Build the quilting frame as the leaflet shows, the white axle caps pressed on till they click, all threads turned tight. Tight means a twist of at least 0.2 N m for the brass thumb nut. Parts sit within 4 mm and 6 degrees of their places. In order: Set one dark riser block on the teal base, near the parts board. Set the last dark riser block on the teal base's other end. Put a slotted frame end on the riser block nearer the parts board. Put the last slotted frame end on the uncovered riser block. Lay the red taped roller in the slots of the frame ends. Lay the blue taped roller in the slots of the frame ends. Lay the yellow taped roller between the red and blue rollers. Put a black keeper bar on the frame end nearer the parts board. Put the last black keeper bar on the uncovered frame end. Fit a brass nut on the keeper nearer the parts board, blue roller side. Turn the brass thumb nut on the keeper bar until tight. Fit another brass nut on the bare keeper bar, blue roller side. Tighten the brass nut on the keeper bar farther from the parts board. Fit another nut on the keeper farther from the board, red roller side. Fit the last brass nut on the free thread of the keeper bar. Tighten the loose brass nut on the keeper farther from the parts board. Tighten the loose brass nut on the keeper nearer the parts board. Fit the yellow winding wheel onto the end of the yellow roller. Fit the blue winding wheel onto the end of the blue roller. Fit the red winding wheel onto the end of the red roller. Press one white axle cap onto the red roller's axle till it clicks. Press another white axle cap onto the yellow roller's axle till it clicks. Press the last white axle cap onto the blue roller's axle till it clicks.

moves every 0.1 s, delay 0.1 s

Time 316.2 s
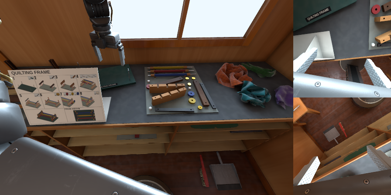C548 R637576280500600500405500530110e640496219 L457575372500600500595500469110e414496327 E518549

hold
E509498
E532493
E565485
E600477
E627470
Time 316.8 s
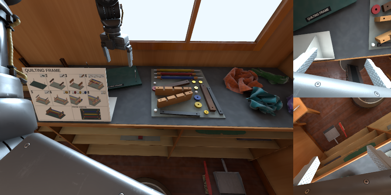C547 R642577266500600500408500540110e638496204 L472575375500600500592500460110e424497335 E524547

E641467
E639468
E624472
E596478
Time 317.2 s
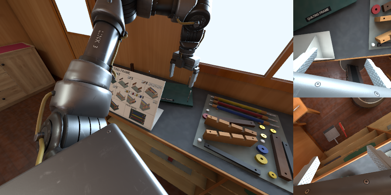C540 R640580185500600500442500582110e604499135 L551578367500600500557500418110e490499357 E555540

E559486
hold
hold
hold
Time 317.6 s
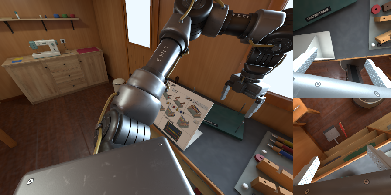C536 R618581141500600500472500596110e569501105 L593579342500600500528500404110e532501353 E574536

hold
hold
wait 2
R500496500e500496500 L500496500e500496500
R500489500e500489500 L500489500e500489500
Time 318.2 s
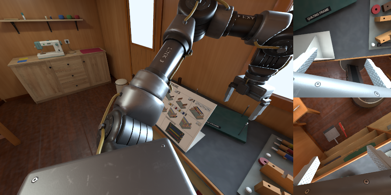C535 R617581140500600500473500596110e567501104 L595580340500600500527500404110e534501352 E574535

R500481500e500481500 L500481500e500481500
R499475500e499476500 L499475500e500476499
R499470500e498473501 L499470500e499474498
R500472500e499475501 L500472500e499475499
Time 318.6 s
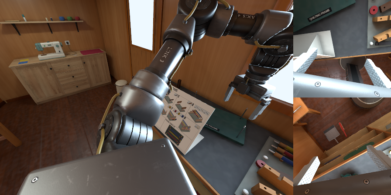C535 R617581140500600500473500596110e567502104 L595579340500600500527500404110e534502352 E574535

R500476500e500477500 L500476500e500477500
R500478500e500477500 L500478500e500477500
R500478500e500477500 L500478500e500478500
R500478500e500478500 L500478500e500478500
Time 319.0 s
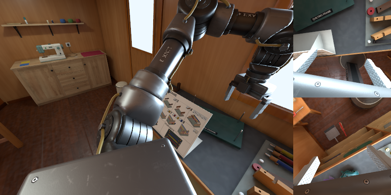C535 R617580140500600500473500596110e566500105 L594578340500600500527500404110e533500352 E574535

R499479500e500479500 L500479500e500479500
R500479500e500479500 L500479500e500479500
R500480500e501479500 L500480500e500479501
R500484500e502481498 L500484500e501481502
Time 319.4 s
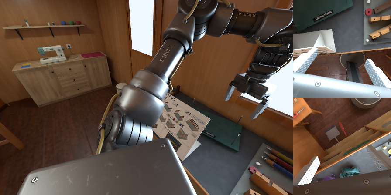C535 R617580140500600500473500596110e567500105 L595578340500600500527500404110e533500352 E574535

R500491500e502488498 L500491500e501488502
R500497500
hold
hold
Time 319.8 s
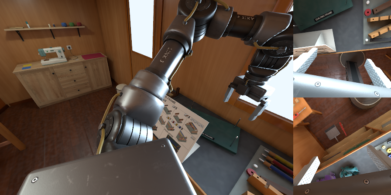C535 R617582140500600500473500596110e567501104 L595580340500600500527500404110e534501353 E574535

hold
hold
B500500501
B500500506
B500500516
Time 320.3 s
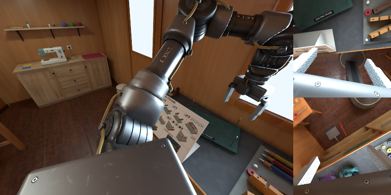C535 R617581140500600500473500596110e567501104 L595580340500600500527500404110e534501353 E574535

B500500527
R500499502 L499500502 B500500538
R500499503 L499500503 B500500546
L498500503 B500500555
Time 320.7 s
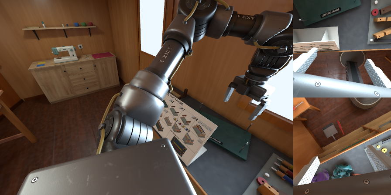C535 R617581140500600500473500596110e565501103 L594580341500600500527500404110e536501352 E574535

B500500562
R500500501 B500500570
B500500576
B500500579
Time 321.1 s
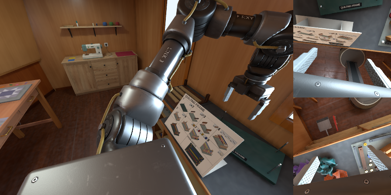C535 R617582140500600500473500596110e564501103 L594580341500600500527500404110e537501352 E574535

L499500501 B500500583
B500500584
B500500585
B500500584
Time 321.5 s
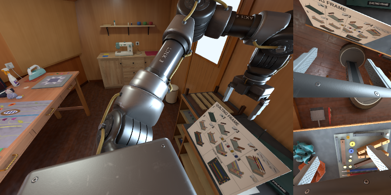C535 R617581140500600500473500596110e564501102 L594580341500600500527500404110e537501351 E574535

B500500582
B500500579
B500500572
B500500568
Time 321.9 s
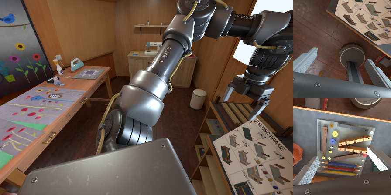C535 R617581140500600500473500596110e564501102 L594580341500600500527500404110e537501351 E574535

B500500560
L500499499 B500500553
B500500544
R499500498 B500500534
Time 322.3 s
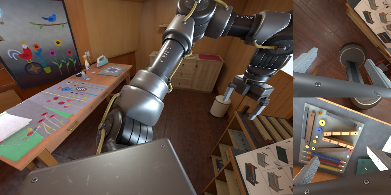C535 R617581140500600500473500596110e566501103 L594580341500600500527500404110e535501352 E574535

L501500499 B500500524
L501500498 B500500513
R500500498 B503500507
B512500512
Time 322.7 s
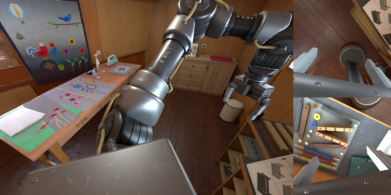C535 R617581140500600500473500596110e567501104 L595580340500600500527500404110e534501352 E574535

B526501525
B541501539
R507501506 L506504506 B553502549
B561503557
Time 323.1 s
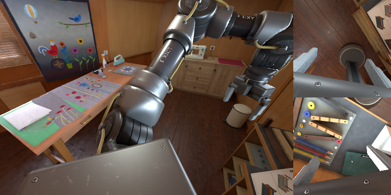C535 R618581140501600501473500596110e568501105 L595579341501600500527500404110e535501354 E574535

B563504562
B560503557
R495498500 L495498500 B556503552
B547502544
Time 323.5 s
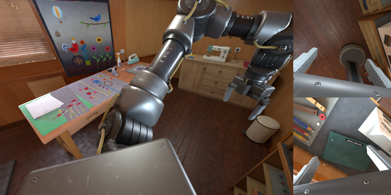C535 R617581140500600500473500596110e561501102 L594580341500600500527500404110e531501351 E574535

B534501533
L498499498 B519501518
R496499497
L495496496
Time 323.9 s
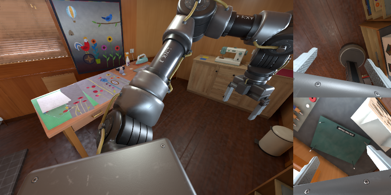C535 R617582140499600500473500596110e566500103 L594580340500600499527500404110e532501352 E574535

R493498496
L498498498
hold
hold
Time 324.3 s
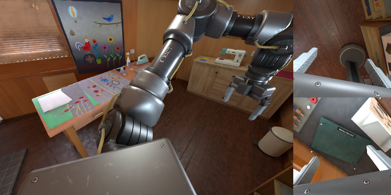C535 R617581140500600500473500596110e568501104 L595579340501600500527500404110e534501353 E574535

R502500501
hold
hold
hold
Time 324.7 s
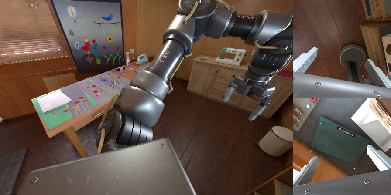C535 R617581140500600500473500596110e567501104 L594580340500600500527500404110e533501352 E574535

hold
E496501
E482503
E460505
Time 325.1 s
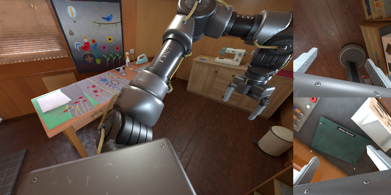C536 R619581142500600500471500596110e569501105 L593580342500600500528500404110e531501353 E573536

E433508
E406511
E381515
E359518
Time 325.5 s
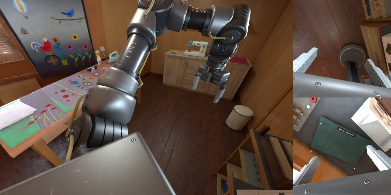C538 R640580186500600500442500581110e606500136 L550578367500600500558500419110e489500357 E554538

E342520
E328521
E319522
E315523
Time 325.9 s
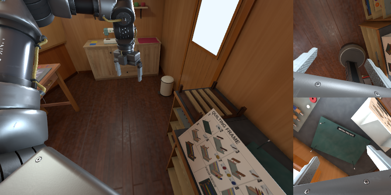C543 R634578286500600500403500525110e640498225 L450577368500600500597500474110e409498321 E515543

E316523
E322522
E332521
E347519
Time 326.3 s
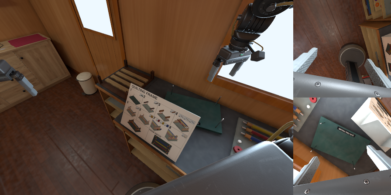C548 R558576364500600500412500452110e604496324 L368575297500600500588500548110e370496235 E471548

E367516
E390514
E415511
E444507
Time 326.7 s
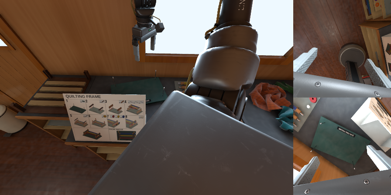C552 R485575377500600500447500415110e545495364 L352573225500600500553500585110e384495172 E442552

hold
hold
hold
hold
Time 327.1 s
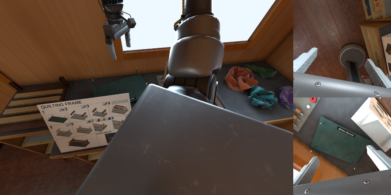C553 R469575374500600500456500410110e530494368 L353573209500600500544500590110e391495160 E436553

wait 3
R509504499500501500460e508499499
R519509498500503500460e517499497
R535516496500506500460e531502496
R547521496500508500460e542507496
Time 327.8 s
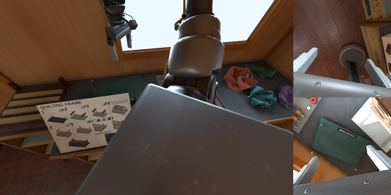C553 R474577374500600500454500411100e537494367 L353573209500600500544500590110e391495160 E436553

R554524495500509500460e549512496
R556526495500509500461e549512493
R555526495500509500500e549516492
R555526494500509499500e547514488
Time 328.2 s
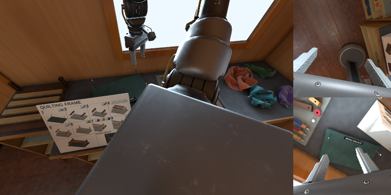C553 R495587372499600500443500417049e556500365 L353573209500600500544500590110e391495160 E436553

R554526493500509499500e544510483
R556526494500510499500e543506477
R556525494500510499500
R557526494500509499500
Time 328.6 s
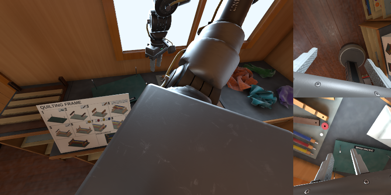C553 R513596370499600500435500424040e570503359 L353573209500600500544500590110e391495160 E436553

R555525494500509499500
R556526494500509499500
R556526494500510499500
R555525494500509500500
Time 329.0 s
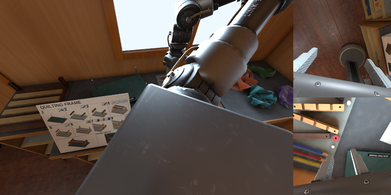C553 R538608368500600500425500434040e588506346 L353573209500600500544500590110e391495160 E436553

R556526494500510500500
R555525494500509499500
R556526494500509499500
R556526495500509499500
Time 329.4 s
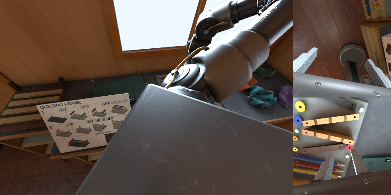C553 R560618366500600500417500444040e598510334 L353573209500600500544500590110e391495160 E436553

R556526494500510500500
R555525494500510500500
R554525494500509499500e517519480
R555526494500509499500e515519483
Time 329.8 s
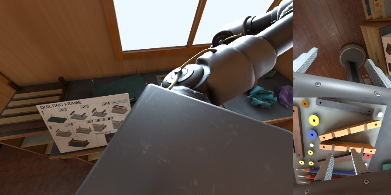C553 R579627364499600500411499454040e604514327 L353573209500600500544500590110e391495160 E436553

R554526495500509500500e507510493
R555526495500510500500e500504504
R553527496500509499500e501510506
R551529496500509499500
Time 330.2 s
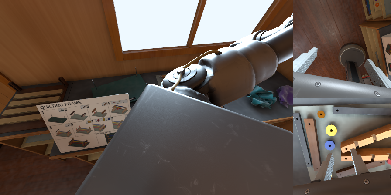C553 R601638362499600500406499466040e607519324 L353573209500600500544500590110e391495160 E436553

R544531498500509499500
R539532499500508499500
R531534501500507500500
R525534502500507500500e507539499
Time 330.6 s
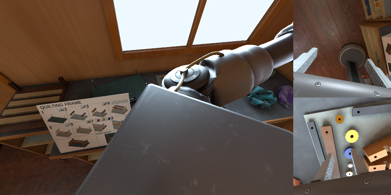C553 R619651361500600500402500478040e610530324 L353573209500600500544500590110e391495160 E436553

R519530503500506499500
R513523502500505499500
R507513501
hold
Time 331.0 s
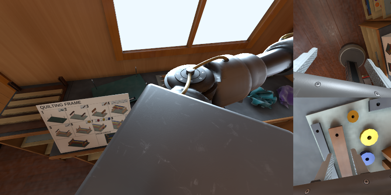C553 R628662361500600499401500486040e612544325 L353573209500600500544500590110e391495160 E436553

hold
hold
hold
R500503502
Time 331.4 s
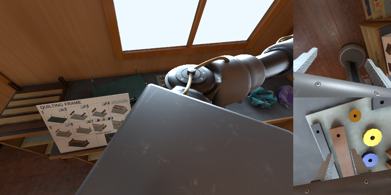C553 R628664362500600499401500487040e612545325 L353573209500600500544500590110e391495160 E436553

R499508505
R498515506
R498518506501500500500
R499517504
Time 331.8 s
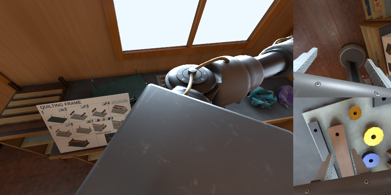C553 R628667363500600499401500487040e611548327 L353573209500600500544500590110e391495160 E436553

R500512501
R500506499e501508500
Re501504497
hold
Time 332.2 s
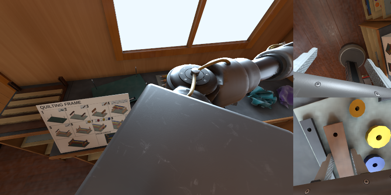C553 R628672364500600500401500487040e611553327 L353573209500600500544500590110e391495160 E436553

hold
hold
R500500500500500500460
hold
hold
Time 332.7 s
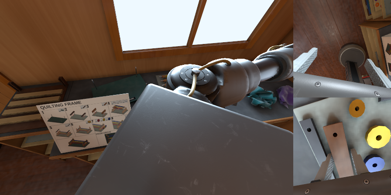C553 R628672364500600500401500487037e611554326 L353573209500600500544500590110e391495160 E436553

R500500500
hold
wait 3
R500491501
R498481505
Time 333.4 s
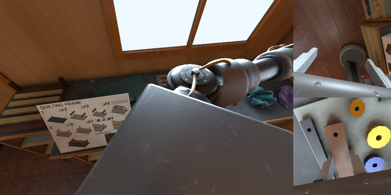C553 R628672364500600500401500487033e611554327 L353573209500600500544500590110e391495160 E436553

R494470515500499500500
R488465527
R481469539500498500500
R477478546500498500500
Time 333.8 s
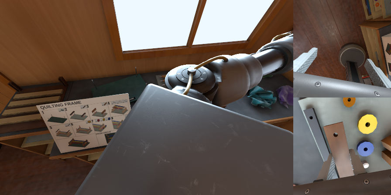C553 R624659374500600500401500485033e609544332 L353573209500600500544500590110e391495160 E436553

R473486551500497500500
R471488550
R468488547500498500500
R466488544500497500500
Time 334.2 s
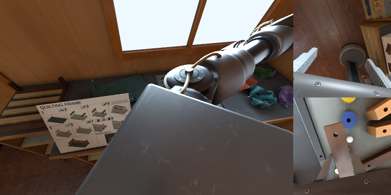C553 R614654391500600500402500483033e603543342 L353573209500600500544500590110e391495160 E436553

R462487542
R458487540501497500500
R455488536501497500500
R453489531500497500500
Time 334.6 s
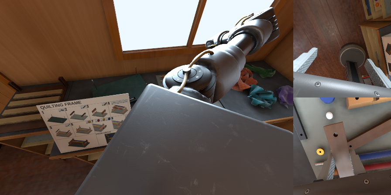C553 R598650407500600500402500479033e593543355 L353573209500600500544500590110e391495160 E436553

R449488526500497500500
R447488520500497500500
R445488514501497500500
R444489509500497500500
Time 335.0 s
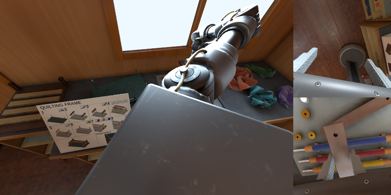C553 R575645417501600500403500474033e583542365 L353573209500600500544500590110e391495160 E436553

R442490504500497501500
R442491499500497501500
R442491494500497500500
R443491490500497500500
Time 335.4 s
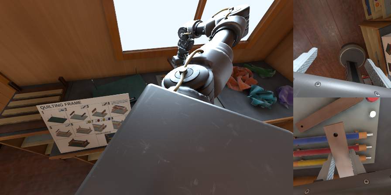C553 R555641418500600500404500471033e579543368 L353573209500600500544500590110e391495160 E436553

R443492486500497500500
R445494483
R446496481500498501500
R451497481500498501500
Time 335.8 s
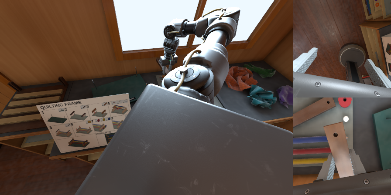C553 R533639413501600500405501468033e573546372 L353573209500600500544500590110e391495160 E436553

R461499484500498501500
R474500489500498500500
R487500494
hold
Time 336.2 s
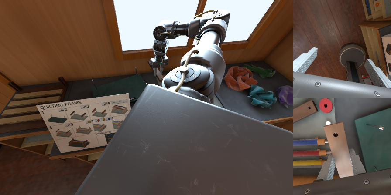C553 R519638407500600500406500465033e567548376 L353573209500600500544500590110e391495160 E436553

hold
hold
hold
B500500505
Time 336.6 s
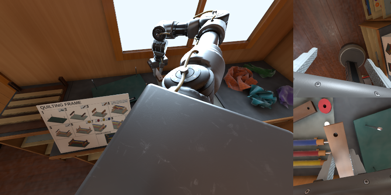C553 R519638407500600500406500465033e566548376 L353573209500600500544500590110e391495160 E436553

B500500517
B500500531
R498499499 L499500498 B500500536
L499501497 B500500525
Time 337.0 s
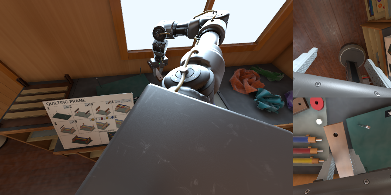C553 R518638407500600500406500465033e566548376 L353573209500600500544500590110e391495160 E436553

hold
R503500500
L503498503
hold
